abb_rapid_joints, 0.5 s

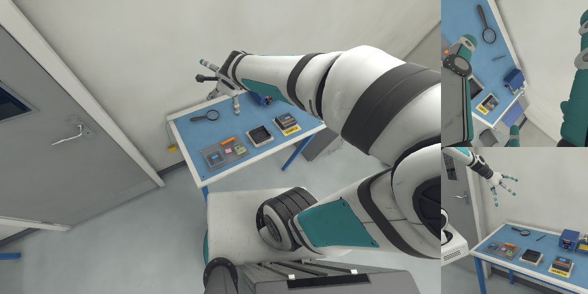R joints -21 -12 133 -39 23 109, 542 118 436, 68 0 -73, 39 -84 37, 158, tips 0 -90 147, 112 -37 129, 53 73 147, -53 73 147, -113 -36 129. Torso joints 755. Camera 7 183 902, 49 -3 -87, -6 -100 0
MoveAbsJ [-20.8,-12.0,132.7,-38.8,23.0,109.3], vmax, fine, tool0;
g_MoveTo 158.1;
Set_thumb [0.0,-89.9,146.7];
Set_index [112.2,-36.6,128.9];
Set_middle [52.9,72.7,146.7];
Set_ring [-52.9,72.7,146.7];
Set_little [-112.7,-36.3,129.0];
Set_torso [755.0];

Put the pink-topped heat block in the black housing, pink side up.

MoveAbsJ [-20.5,-6.9,132.5,-31.3,25.6,112.1], vmax, fine, tool0;
g_MoveTo 133.1;
Set_thumb [0.0,-74.0,146.9];
Set_index [112.5,-36.7,128.6];
Set_middle [42.8,58.9,147.0];
Set_ring [-42.8,58.9,147.0];
Set_little [-112.9,-36.2,129.0];
